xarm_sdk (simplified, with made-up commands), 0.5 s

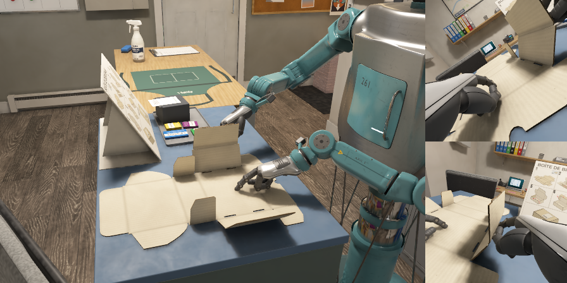R 480 -161 897, 8 50 -86, 100 -3 8, 0, tips 32 78 94, 28 110 121, 5 40 64. L 464 15 840, 28 -17 -95, -96 -6 -27, 0, tips 33 -78 94, 29 -111 121, 5 -41 64. Base. Camera 808 801 1430, -23 -86 -45, -97 26 0
right.set_servo_cartesian([480.2, -161.4, 896.6, 175.0, -30.1, 90.8])
right.set_gripper_position(0)
right.move_thumb(32.3, 78.3, 93.9)
right.move_index(28.1, 109.6, 121.3)
right.move_middle(5.0, 39.9, 63.6)
left.set_servo_cartesian([463.7, 15.4, 839.6, -164.0, -10.4, -89.4])
left.set_gripper_position(0)
left.move_thumb(32.5, -78.1, 94.5)
left.move_index(28.7, -110.9, 120.8)
left.move_middle(5.1, -40.6, 63.6)
base.move(0.0, 0.0, 0.0)

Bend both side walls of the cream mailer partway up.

right.set_servo_cartesian([480.4, -178.2, 881.3, 175.1, -38.1, 91.0])
right.move_thumb(33.2, 77.4, 95.8)
right.move_index(28.5, 109.6, 121.3)
right.move_middle(4.9, 39.9, 63.5)
left.set_servo_cartesian([462.1, 17.4, 833.5, -165.5, -9.9, -89.1])
left.move_thumb(32.5, -77.8, 94.0)
left.move_index(27.7, -101.9, 123.9)
left.move_middle(5.1, -40.6, 63.5)
